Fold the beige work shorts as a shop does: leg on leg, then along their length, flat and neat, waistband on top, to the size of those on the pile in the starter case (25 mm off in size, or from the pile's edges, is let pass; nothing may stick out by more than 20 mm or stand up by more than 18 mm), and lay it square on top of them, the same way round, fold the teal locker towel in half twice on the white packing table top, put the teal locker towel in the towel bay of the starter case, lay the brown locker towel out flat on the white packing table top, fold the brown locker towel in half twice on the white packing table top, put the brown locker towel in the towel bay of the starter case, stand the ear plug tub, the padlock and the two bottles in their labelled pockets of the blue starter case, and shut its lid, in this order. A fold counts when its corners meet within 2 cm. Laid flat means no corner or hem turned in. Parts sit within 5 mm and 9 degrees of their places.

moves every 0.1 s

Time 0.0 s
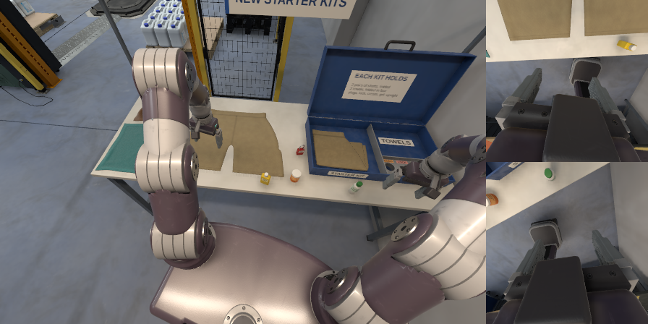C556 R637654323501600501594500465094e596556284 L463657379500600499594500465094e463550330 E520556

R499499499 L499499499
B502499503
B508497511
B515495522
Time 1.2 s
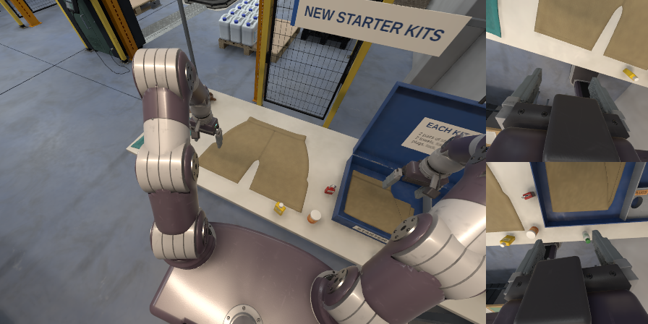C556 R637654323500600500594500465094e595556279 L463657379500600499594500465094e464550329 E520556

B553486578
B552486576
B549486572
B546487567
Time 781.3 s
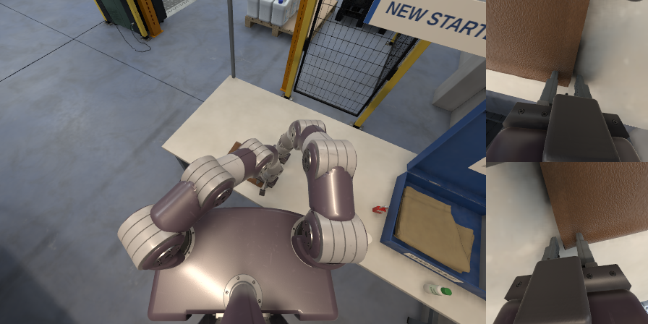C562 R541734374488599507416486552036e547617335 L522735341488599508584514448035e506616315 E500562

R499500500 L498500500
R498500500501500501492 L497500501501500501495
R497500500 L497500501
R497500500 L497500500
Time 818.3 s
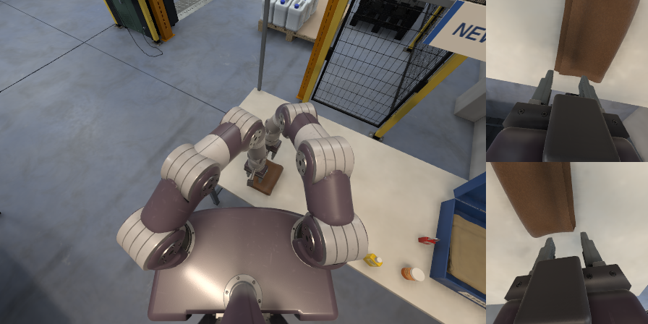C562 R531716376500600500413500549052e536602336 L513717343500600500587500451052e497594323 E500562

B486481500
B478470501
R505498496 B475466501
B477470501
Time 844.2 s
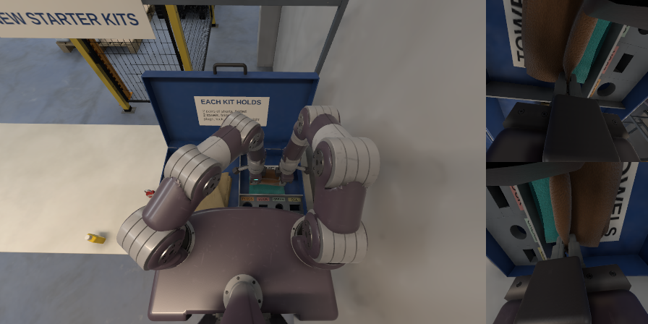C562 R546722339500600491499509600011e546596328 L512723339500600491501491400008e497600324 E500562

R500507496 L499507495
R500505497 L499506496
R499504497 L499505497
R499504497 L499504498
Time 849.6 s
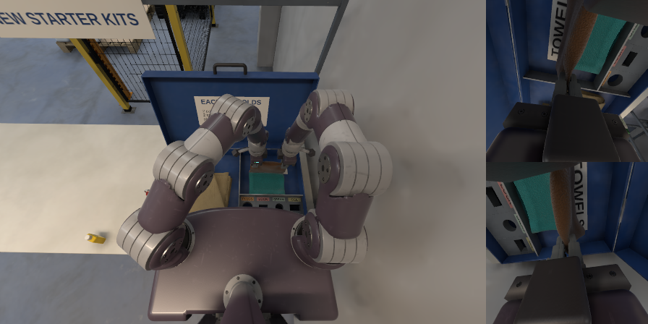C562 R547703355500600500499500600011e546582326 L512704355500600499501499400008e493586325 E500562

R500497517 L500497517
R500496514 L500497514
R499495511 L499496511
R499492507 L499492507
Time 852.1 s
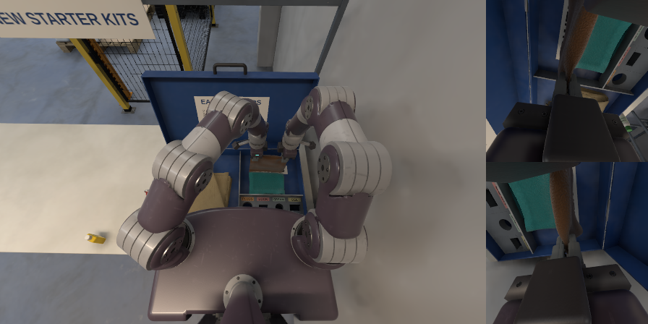C562 R547699360500600500499500600011e546580327 L513700359500600500501500400008e491585326 E500562

R499504488 L499504488
R499503487 L499503488
R499503486 L499504486
R499503485 L499504485
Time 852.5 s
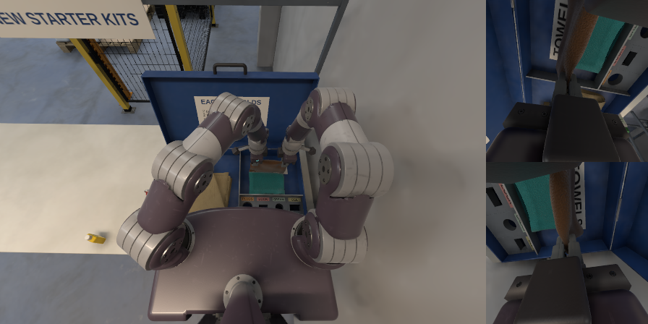C562 R547701354500600500499500600011e546580326 L512703354500600500501500400008e492585324 E500562

R499502486 L499502486
R499502486 L499502487
R499502487 L499503486
R499502487 L499502488
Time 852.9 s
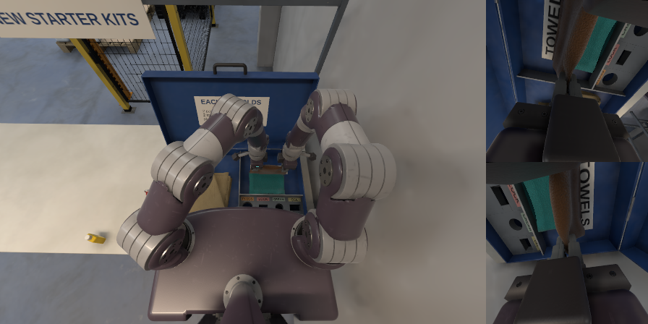C562 R547703349500600500499500600011e546580324 L512704348500600500501500400008e494584323 E500562

R499501489 L499501489
R499501491 L499501490
R499501492 L499501492
R499500494
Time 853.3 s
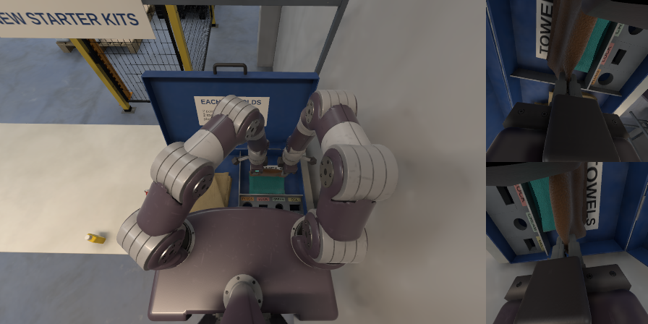C562 R547704345500600500499500600011e546580324 L512705344500600500501500400008e495583321 E500562

hold
L499499499
hold
R500499499 L499500498
R500501497 L499501496
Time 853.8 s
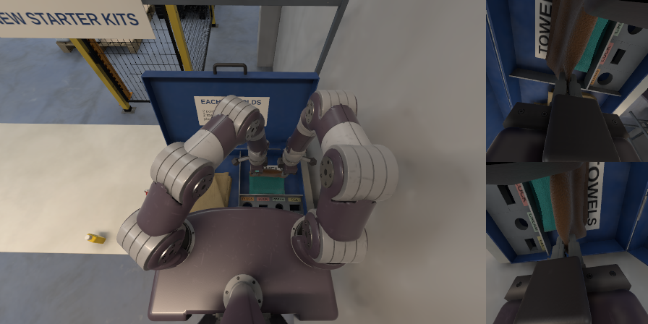C562 R547704344500600500499500600011e546580324 L512705344500600500501500400008e495583321 E500562

R499503494 L499503494
R499505492499500500500 L499505492
R499506491 L499507491500501500500
R499508491 L499508491499501500500
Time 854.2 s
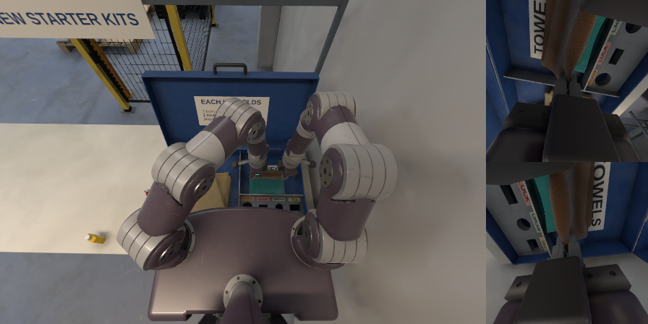C562 R546706342500600499499501600011e546582324 L512708341500600499501499400008e496585321 E500562

R499509490 L499509492499500500500
R499510491499500500500 L500511492499500500500
R499511491498500500500 L500512491499500500500
R499512492498500500500e500513500 L499512492498500499500e502506501
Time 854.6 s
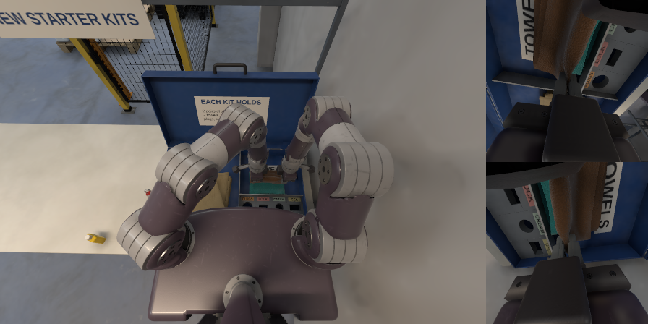C562 R546711338500600497499503600011e546586325 L512713338499600497501497400008e497589321 E500562

R499513493498500499500 L499513493e503512505
R499513495498499499500 L499514494498500500500
R499513496498499500500 L499514496498501500500
R500513497498500500500 L499513497497501500500
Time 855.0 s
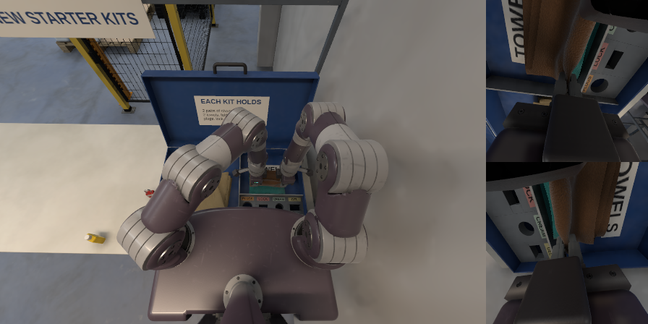C562 R546717336500600494499506600011e546592326 L512718336500600494501494400008e499594322 E500562

R500512498498500500500 L499512498
R499511498 L499511499
R499510498 L499511499499500499500
R499508499 L499509499
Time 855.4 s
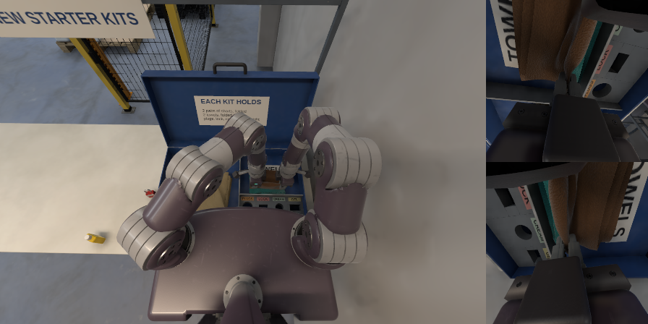C562 R546723335500600492499508600011e546597328 L512724335500600492501492400008e498600323 E500562

R499507500 L499507499
hold
R500501500 L499501499
hold
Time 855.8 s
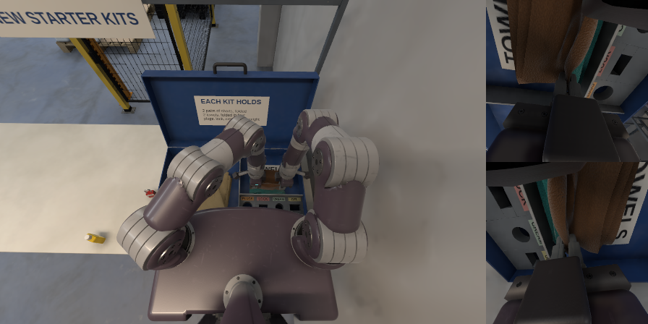C562 R546725336500600492499508600011e546599328 L512726335500600492501492400008e499602323 E500562

hold
R500500501 L499500501
R500500503 L499500503
R500500504 L499500504
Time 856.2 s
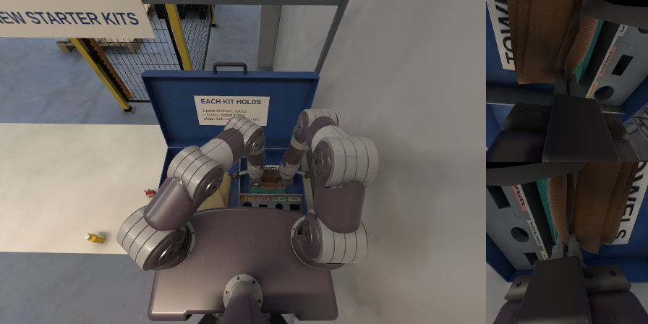C562 R546725337500600492499508600011e546599328 L512726336501600492501492400008e498602324 E500562

R500500505 L499500505
R500500505 L499500505
R499500504 L498500505
R499500504 L498500504
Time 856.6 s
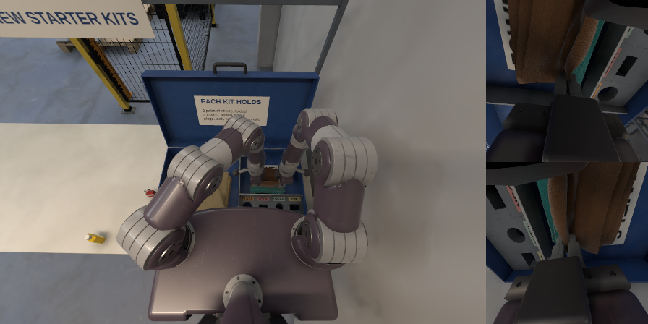C562 R546725339500600492499508600011e546599329 L512726339501600492501492400008e497603325 E500562

R500500504 L499500503
hold
hold
hold
R500500499500500500510 L499500498500500501510
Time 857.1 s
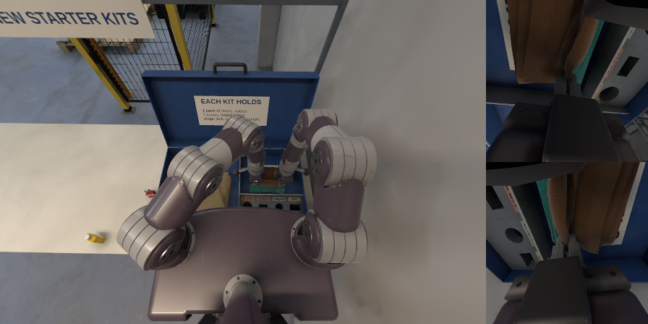C562 R546725340500600492499508600011e546600329 L512726339501600492501492400008e497603325 E500562

R500500498499500500507 L499500497499500501508
R500499497 L499500497
R500499497498501499504 L499499497498500500504
R500499497497500499500 L499498496496500500500
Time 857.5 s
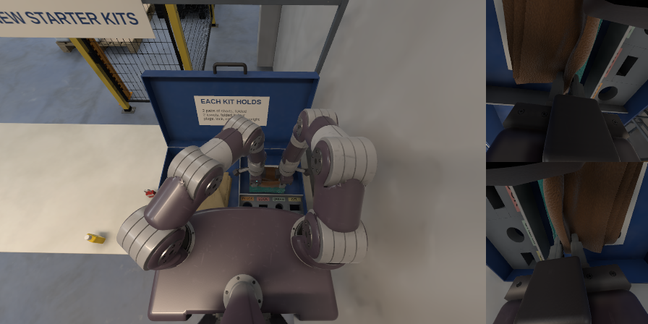C562 R547725339500599490499510599022e546600329 L512726338500600490501490400020e497603325 E500562

R499498497496500500508 L500498496495500500508
R499497495494500500500 L499499496495500500500
R500497495493500500508 L499498496494500499508
R500497495493500500500 L499498495493500500500
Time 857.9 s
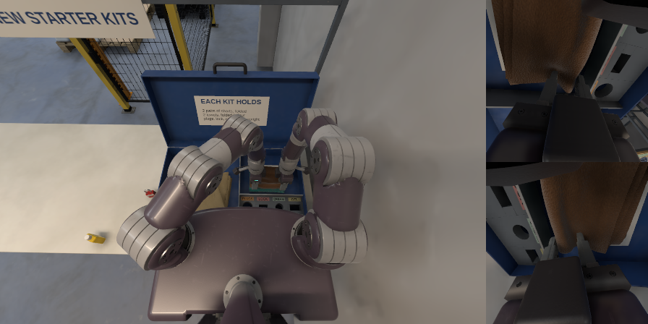C562 R547724337500598482499518598038e546600330 L512725337500598482501482402036e496604326 E500562

R499497495493500500509 L499497495493500500509
R499497495492500499500 L499497495492500500500
R499496495492500499509 L499496495491500500509
R499495495491500500500 L499496495491500500500
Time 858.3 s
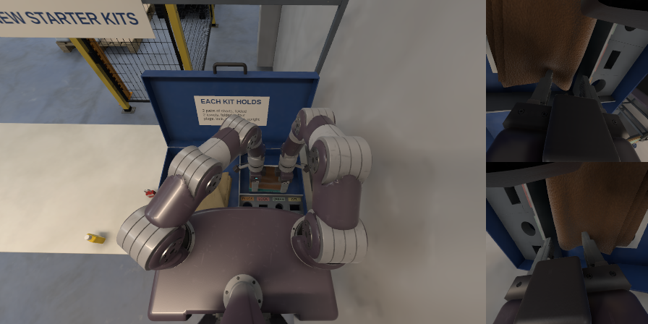C562 R547723336501596471499529596056e546601332 L512724335500596470501470404054e495606327 E500562

R499495495491500500506 L499496495491500499506
R500496495492500500500 L499496495492500499500
R500497497495500500500 L499496495495500500500
R499498497 L499498497497500500500
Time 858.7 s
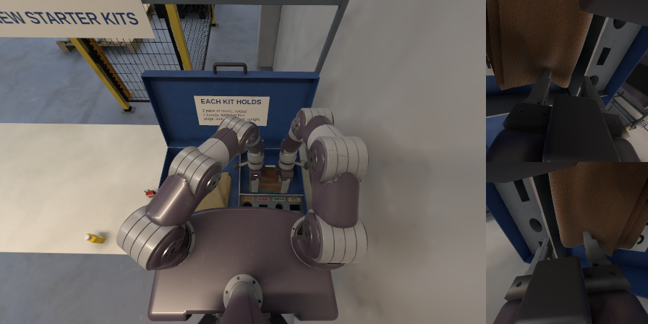C562 R547721334500592460499540592062e546603333 L512722333500592460501460408060e494608328 E500562

hold
hold
hold
hold
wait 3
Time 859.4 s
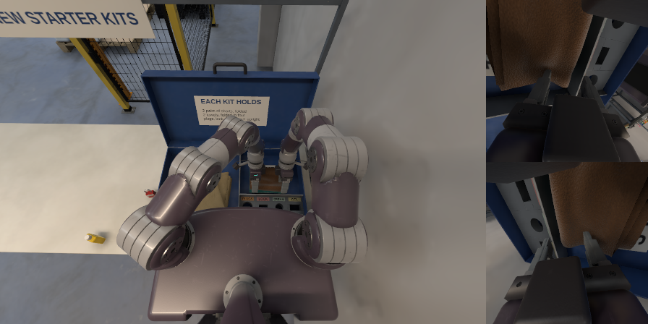C562 R546721334500592460499540592062e546603333 L512722333500591459501459409060e493608329 E500562

R499494499 L500494499
R499488499 L499488499
R499485500 L499485500501500500500
R499484501502500500500 L499484502502500500500
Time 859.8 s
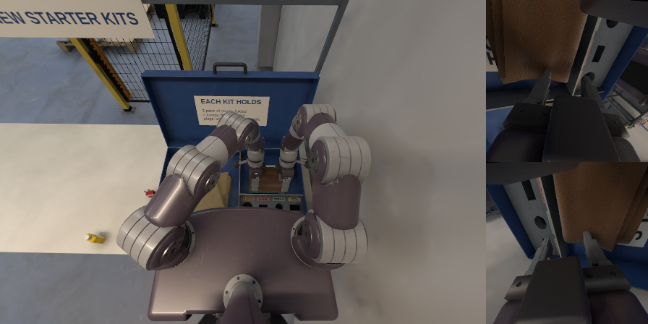C562 R546716334500592460499540592062e546599332 L512717334501592460501460408060e493604329 E500562

R500485502504500500500 L499484502504500500500
R500485503506500500500 L499485502507500500500
R500485504508500500500 L499485503508500500500
R500486505508500500500 L499485505508500501500
